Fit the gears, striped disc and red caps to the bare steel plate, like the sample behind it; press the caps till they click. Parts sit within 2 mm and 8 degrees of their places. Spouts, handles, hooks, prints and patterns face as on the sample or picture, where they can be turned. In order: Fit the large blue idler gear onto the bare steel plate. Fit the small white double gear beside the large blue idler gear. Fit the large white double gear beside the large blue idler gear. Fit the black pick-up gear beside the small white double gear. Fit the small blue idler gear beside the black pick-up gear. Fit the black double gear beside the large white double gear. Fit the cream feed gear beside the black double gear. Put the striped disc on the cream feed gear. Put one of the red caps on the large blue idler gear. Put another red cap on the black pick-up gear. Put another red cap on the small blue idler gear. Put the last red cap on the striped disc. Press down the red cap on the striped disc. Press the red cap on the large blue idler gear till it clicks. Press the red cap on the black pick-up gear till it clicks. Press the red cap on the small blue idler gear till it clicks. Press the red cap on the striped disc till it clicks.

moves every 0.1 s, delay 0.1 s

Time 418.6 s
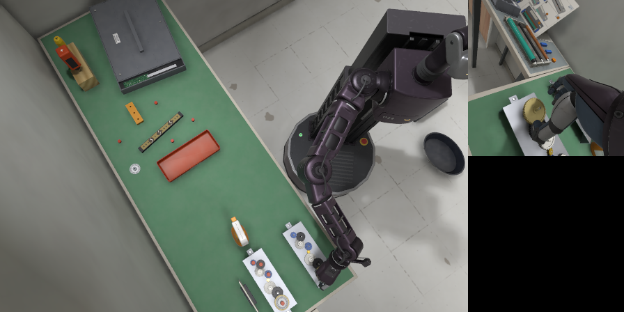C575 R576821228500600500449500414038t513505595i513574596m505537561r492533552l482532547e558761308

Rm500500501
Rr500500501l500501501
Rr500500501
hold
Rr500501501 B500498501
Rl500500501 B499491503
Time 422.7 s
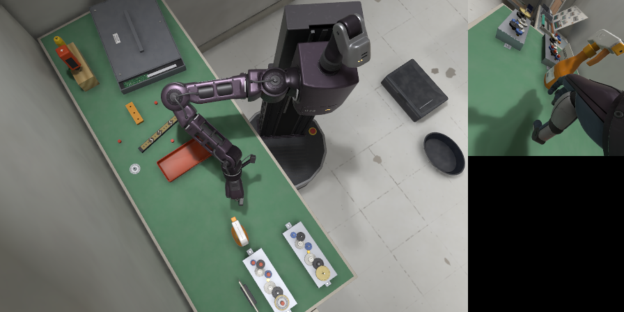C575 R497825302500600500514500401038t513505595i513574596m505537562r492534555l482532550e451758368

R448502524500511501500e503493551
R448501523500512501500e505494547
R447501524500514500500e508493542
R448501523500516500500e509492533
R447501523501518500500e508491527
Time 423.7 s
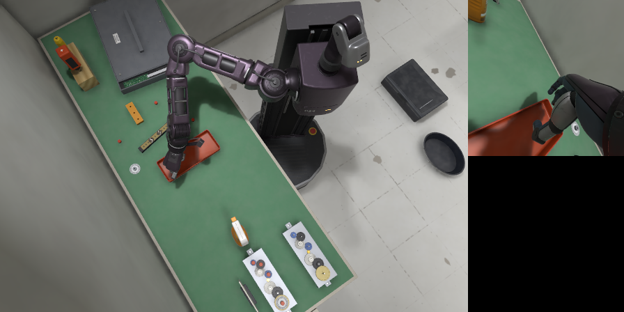C575 R441826325500600500460500408038t513505595i513574596m505537562r492534555l482532550e456749405

R444498511500519501500e497502494
R443500508501518501500e495503488
R444503505501517501500e493505481
R445504503500517501500e492505476
R450509502500515501500e491509472
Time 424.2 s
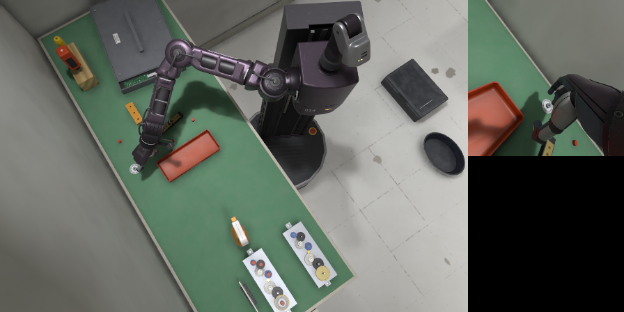C575 R411826330500600500433500426038t513505595i513574596m505537562r492534555l482532550e455749401

R460514501500512501500e492512472
R475517499500508501500e494510475
R490516499
R499512499
R501508499
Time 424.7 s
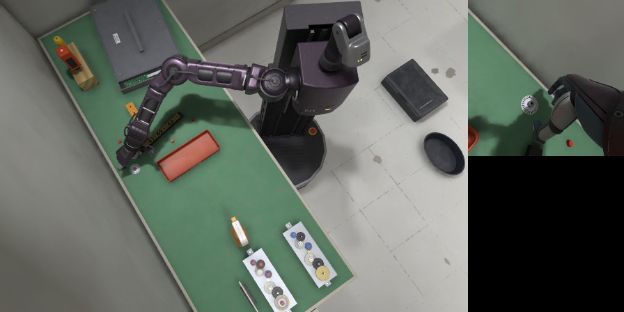C575 R396834331500600500422500437038t513505595i513574596m505537562r492534555l482532550e452753389

R502505499
R502503499
R502501499
R502500499
hold
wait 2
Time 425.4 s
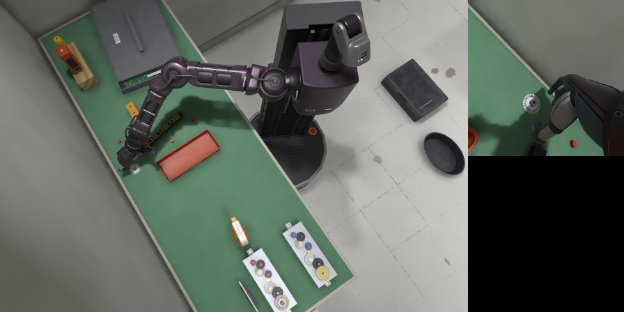C575 R396836331500600500422500437038t513505595i513574596m505537562r492534555l482532550e451754387

hold
R503500498
hold
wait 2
R502504496t501508496i501491496
R501509492t501512495i501488495
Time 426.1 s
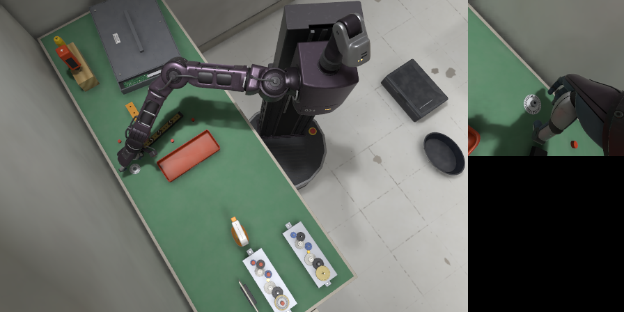C575 R396836331500600500422500437038t513505595i513574596m505537562r492534555l482532550e451754387

R501513491t501511496i501489496
R501514493i500494499
R501513496i500495500
R501510498i501495500
R502507499t500501500
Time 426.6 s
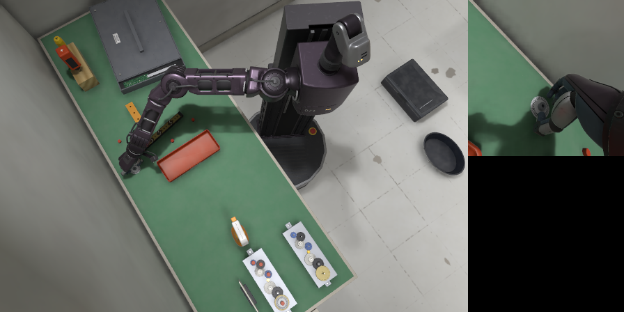C575 R396843327500600500422500437019t514517591i514560592m505537562r492534555l482532550e451757379

R503505500t500503500
Rt501504500
Rt500501499i500498499
R502500500t501505498i501494498m500500498r500500498l500501498
Rt500509497i501490496m500500497l501500498
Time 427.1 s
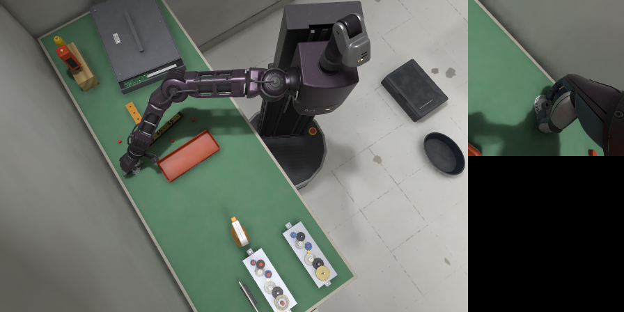C575 R396845327500600500422500437014t514520591i515556591m505537562r492534555l482532550e451757377

Ri501492497r500500497l501500498
Rt500498501i499506502m500500502r500500502l500500501
Rt500496502i499508503m500500502r500500502
Rt500495502i498509503
Rt500498501i499504501m500500501
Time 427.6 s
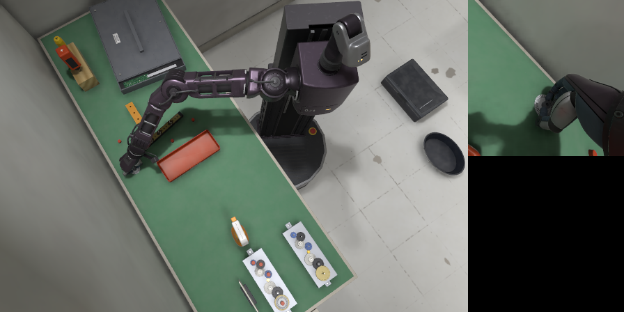C575 R395845327500600500422500437009t514524590i515554591m505537561r492534555l482533549e451757377

hold
R502499500i500501501
R502498500
R501497500
hold
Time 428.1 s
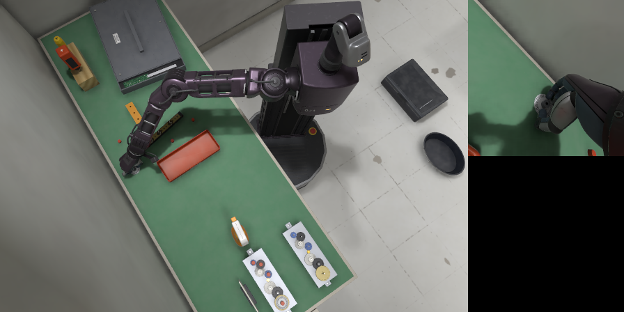C575 R395845327500600500422500437013t514522591i514558592m505537562r492534555l482533550e451757377

R501499501i500499500
R502501501
R502502500
hold
Ri500499500
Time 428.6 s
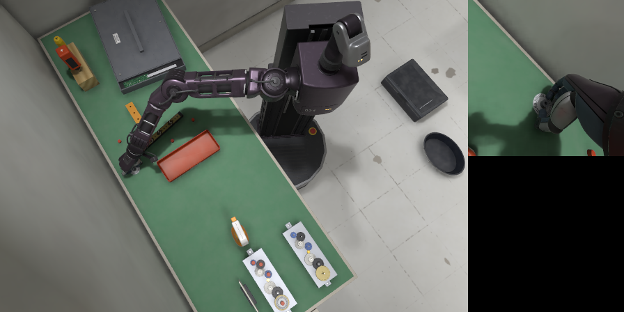C575 R395845327500600500422500437013t514522591i514557592m505537562r492534555l482533550e451758377

hold
hold
Rt500501500i500499500
Rt500505500i500495500
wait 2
Ri500496501
Ri500496501
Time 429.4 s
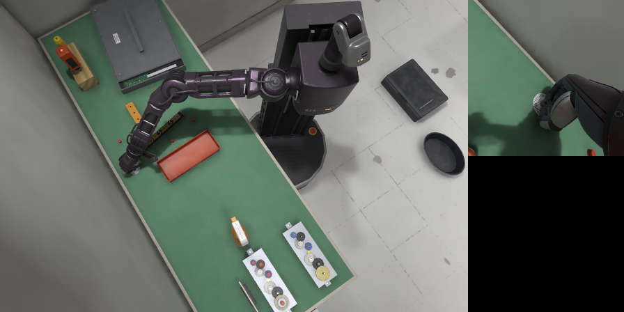C575 R395845328500600500422500437006t514526591i515552591m505537562r492534555l482533550e451758377

Rt500497500i500495501
Rt500500499i500500499
Rt500503498i500500499m500500497r500500498l501500498
Rt501504498
Rt501504499i501498500r500500497
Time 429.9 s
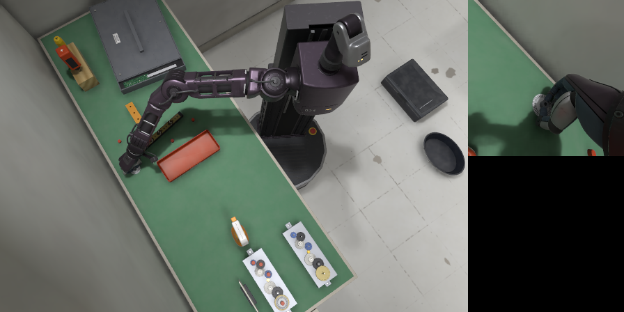C575 R395845328500600500422500437005t514525590i515549591m505537562r492534555l482533549e451758377

Rm500500497l500500498
Rr500500498
Ri500497499m500500497r500500498l500500498
R503498499r500501498l500501498
R504490499
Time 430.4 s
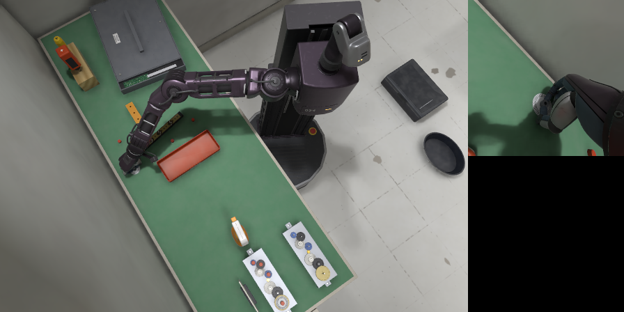C575 R395845328500600500422500437004t515527590i516549591m505537557r492534551l482533546e451758377

R507481499500499500500
R518473498500495500500
R531469496500490500500
R544474493500485500500
R553481491500482500500
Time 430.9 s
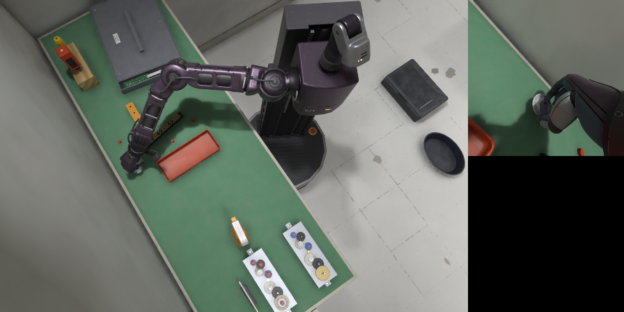C575 R401835327500600500427500432004t515527590i515549591m505537556r492535550l482534545e451753387

R557488489500481499500e505495521
R558492489500481499500
R558495488500481499500
R558497488500481499500
R558498488500482499500
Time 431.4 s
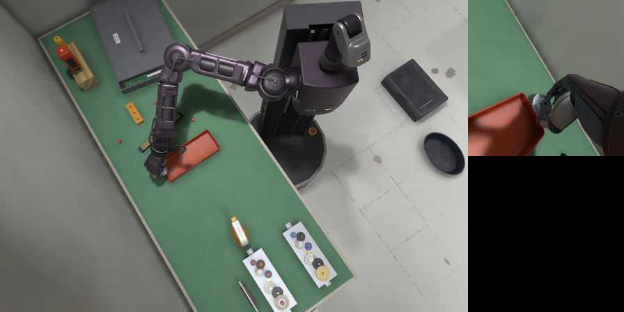C575 R428828322499600500453499412004t515527590i515549591m505537556r492535550l482534545e454750398

R558497487500482499500e499502498
R558497486501482499500e498505494
R557497485500483499500
R556497484500483499500
R556495482500483499500
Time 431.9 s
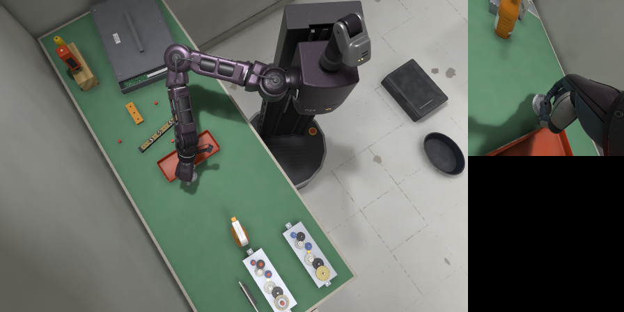C575 R457827315499600500483500402004t515527590i515549591m505537556r492535550l482534545e453752397

R554495481500484500500
R554494480500485500500
R553493479500486500500
R553493478500486499500
R553493477500486499500
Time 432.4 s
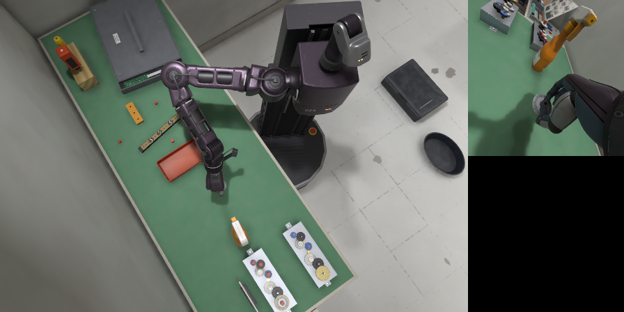C575 R485824305500600500511500401004t515527590i515549591m505537556r492535550l482534545e451754382

R552493475500487500500
R551492473500489500500
R549491473500490500500
R548490471500491500500e516503445
R547490470500493500500e520500446
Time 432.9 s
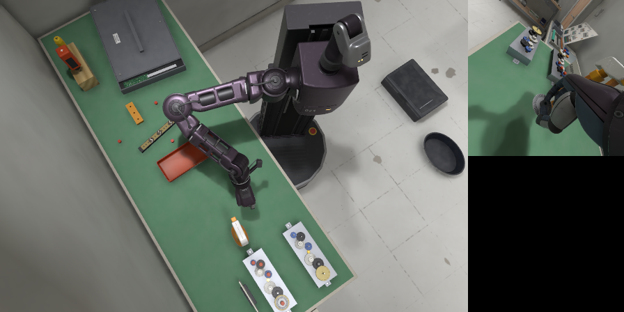C575 R512820292500600500532500405004t515527590i515549591m505537556r492535550l482534545e453758355

R546489468500495500500e525499447
R545489467500497500500e527497451
R544488464
R542488463499501500500
R541488462499503500500
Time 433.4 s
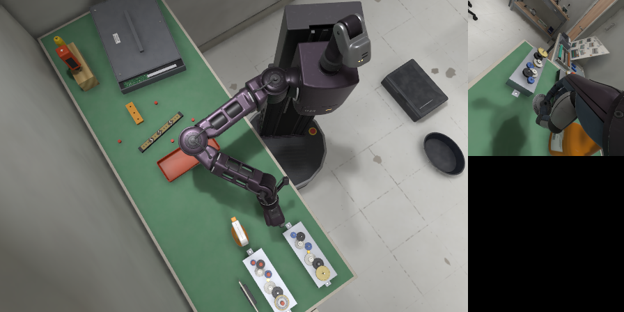C575 R535815275500600501540501408004t515527590i515549591m505537556r492535550l482534545e467757328

R540488461499505500500
R538488460499508500500
R536487460499510500500e544494470
R535488459499512500500e547493473
R535489457499514500500
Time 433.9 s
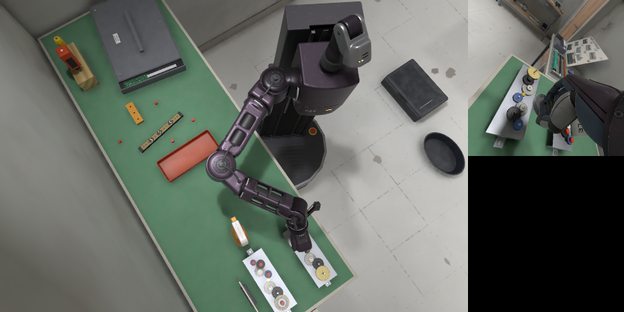C575 R555809254500600501530501405004t515527590i515549591m505537556r492535550l482534545e489756309

R535492456499515500500
R533496457499516500500
R528503463499515500500
R522509471499512500500
R512513483499507500500
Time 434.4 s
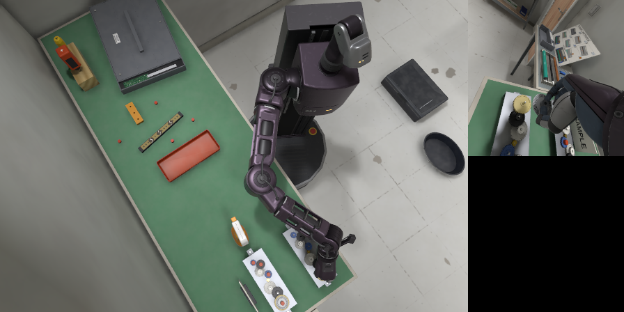C575 R573806233500600501505501400004t515527590i515549591m505537556r492535550l482534545e518756299

R504514493
R500512499
R499507500
R500505501
hold
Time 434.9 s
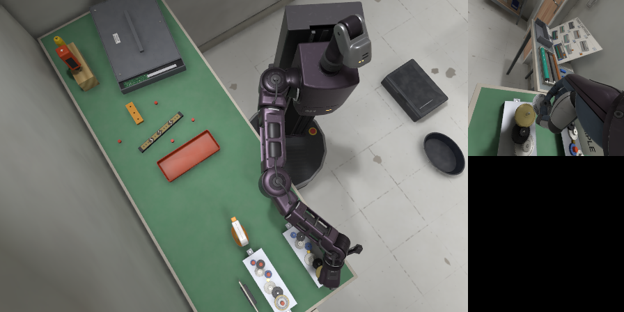C575 R576812228500600500499500400004t515527590i515549591m505537556r492535550l482534545e527760298

R500501501
hold
hold
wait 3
R500499502
R500499503
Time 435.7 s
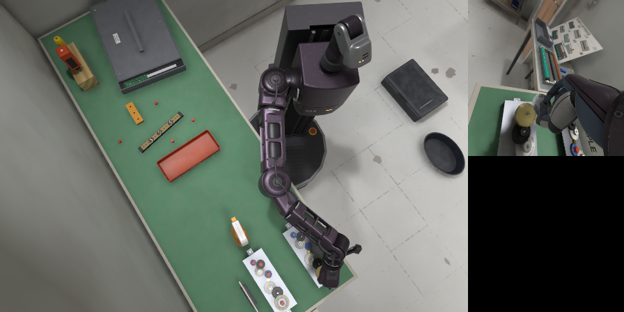C575 R576813228500600500499500400004t515527590i515549591m505537556r492535550l482534545e527761298

hold
hold
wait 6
R500508501e500501501
R499517501
R499523501
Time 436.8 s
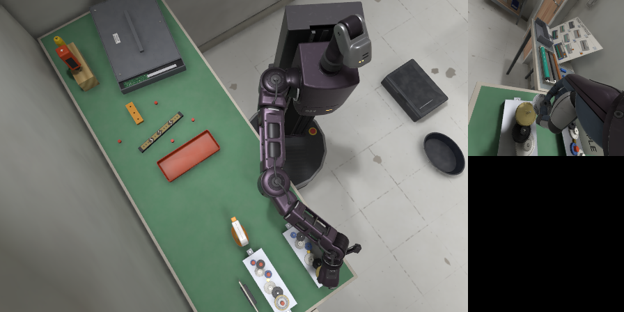C575 R575814228500600500499500400004t515527590i515549591m505537556r492535550l482534545e526761298

R500524501
R500519501
R501513502
R501507502
R501505501
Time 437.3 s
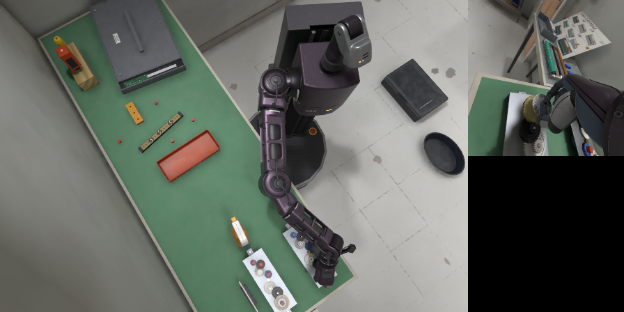C575 R575824228500600500499500400004t515527590i515549591m505537556r492535550l482534545e527766299

R501506501
R501508501t500503500i501496498
R501508501
R501508501
hold
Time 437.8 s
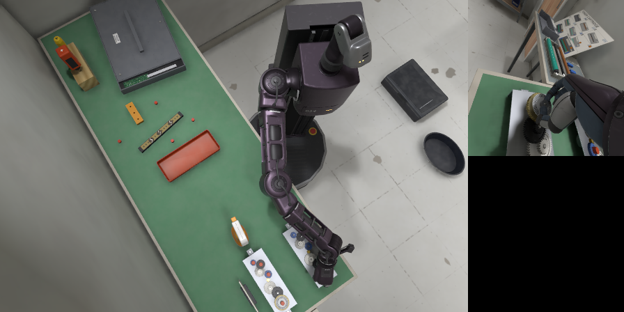C575 R575828228500600500499500400004t515527591i516549591m505537556r492535550l482534545e529769299

hold
hold
Rt500502499i500497498
R500499501t500501500i500499500
Rt500499500i500501500
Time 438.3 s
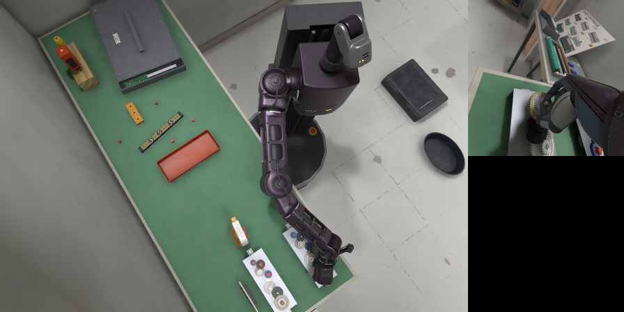C575 R575829228500600500499500400004t514527591i516549591m505537556r492535550l482534545e529769300

R500496501t500497500i500503500
R501489502t500495501i500505500
R498482504t500495500
R489477514t500498500i499504500m500500502r500500502l500500501e474483498
R477477526m500500504r500500503l500498502e456482501
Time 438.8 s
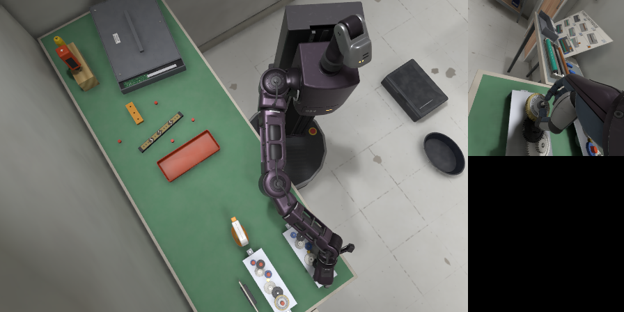C575 R575825229500600500499500400011t514522591i516554591m505537556r492535550l482534545e527767299

R467485537i499502500m500500505l500498503e444485507
R462495542e442492513
R461503544m500500502r500500502e447497516
R460506544m500500501l501500501e449498520
R461508543m500500501l501500501
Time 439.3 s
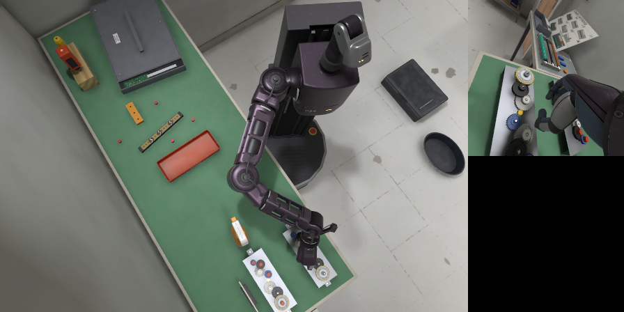C575 R558820246500600499499499400012t514522591i514557591m505537561r492535553l482532548e500761304

R460509544501501500500r500500501
R459510544501502500500l500500501
R458511543501502501500r500499501
R458510541501503501500l500501501
R458509540500503500500
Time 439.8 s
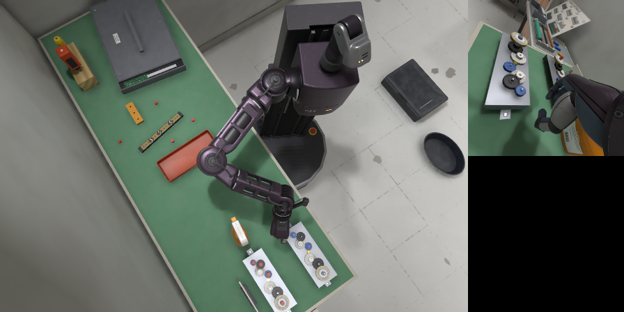C575 R537825268500600500497500400013t514522591i514557591m505537562r492534555l482532549e477763318

R457508539500504500500e464498544
R456508539501505500500e467496547
R456507537501507500500e471496549
R456507536500508501500e475495550
R454506535500508501500
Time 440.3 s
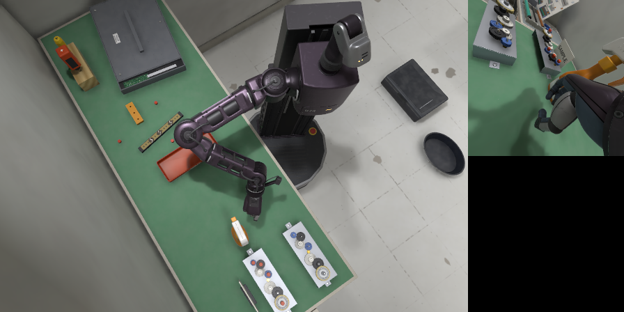C575 R514829288500600500488500401013t514522591i514557591m505537562r492534556l482533550e459762341

R453505533501509500500
R452504532501510500500
R452503531500512500500
R452502530500513500500
R450502530500514501500
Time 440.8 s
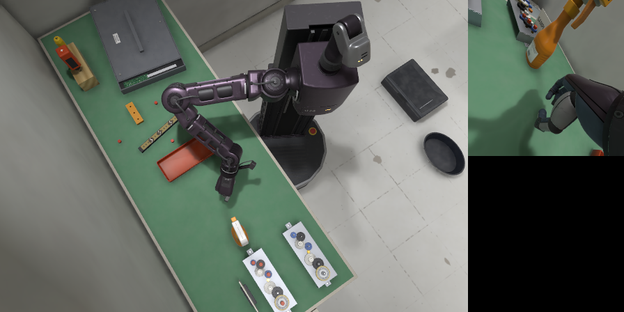C575 R489831305500600500471500404013t514522591i514557591m505537562r492534556l482533550e451758370

R449501528500514501500
R449500527500515500500
R450499526501516500500
R449499526501518500500e507491532
R448498525500518501500
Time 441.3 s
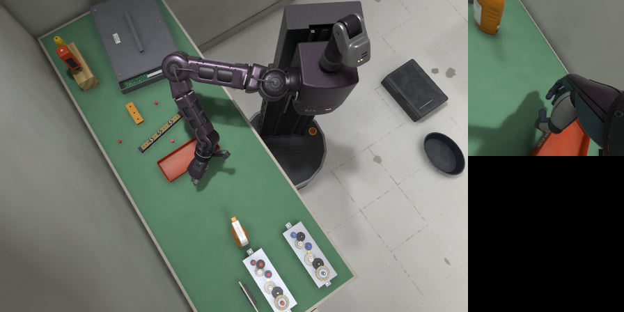C575 R462832320500600500447500415013t514522591i514557591m505537562r492534556l482533550e452751392

R448497524500518501500
R447496524500519501500
R447496523500519500500
R448495522500519500500
R448494522501519501500
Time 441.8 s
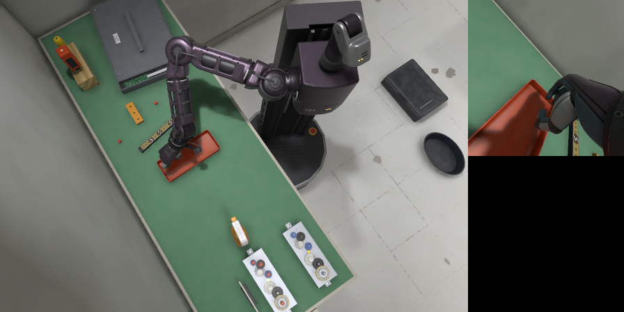C575 R434831333501600500422500437013t514522591i514557591m505537562r492534556l482533550e456746402

R448494523501519501500e500498499
R448494522500519501500
R448495522500519501500
R448496523500519501500
R447498522500519501500
